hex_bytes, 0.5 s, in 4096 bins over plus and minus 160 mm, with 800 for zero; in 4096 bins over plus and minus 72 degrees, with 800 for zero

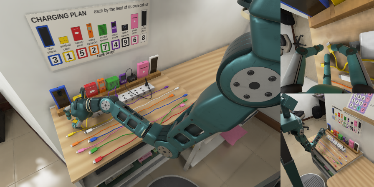R -306 566 440, -59 80 10, 79 60 -14, 25, tips 0 -21 152, 18 10 152, -18 10 153. Base. Camera 592, 1 67 74, 100 -1 0

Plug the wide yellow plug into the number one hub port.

76A81080B85C8027FFD56800800800800800800800800800800800800
